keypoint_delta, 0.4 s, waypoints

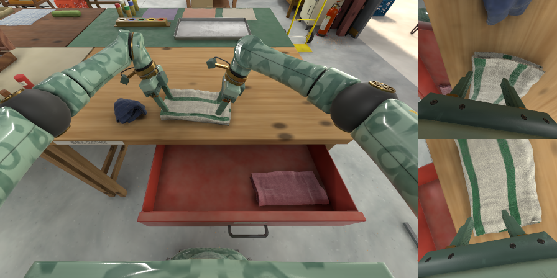R 40 423 458, -33 94 3, 9 0 100, 63. L -159 424 476, 30 95 -4, 9 1 100, 63. Base. Head 0 54. Camera 1287, 0 81 58, 100 0 0

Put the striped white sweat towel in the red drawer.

R504543499501500517498499485 L505543498499499486502500518 B500500500 E500500
